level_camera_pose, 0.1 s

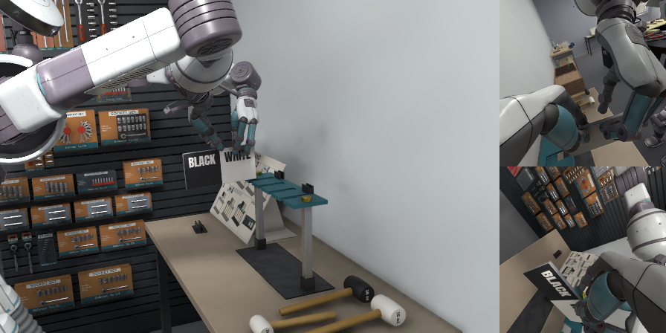R -111 281 1584, 47 87 16, -32 0 95, 21, tips 21 37 153, 30 79 155, 6 79 155. L -49 303 1602, -25 96 -9, -37 -1 93, 2, tips 21 -45 153, 31 -66 155, 5 -68 154. Base. Camera 693, -1 22 98, 100 4 0
R472570646547587516468500595021t500500500i500500500m500500500 L488576651475596491463499593002t500500500i500500500m500500500 B500500500

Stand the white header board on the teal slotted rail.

R472575646548586516468500595021 L488576651475596491463499593000t506471488i499521490m501509496
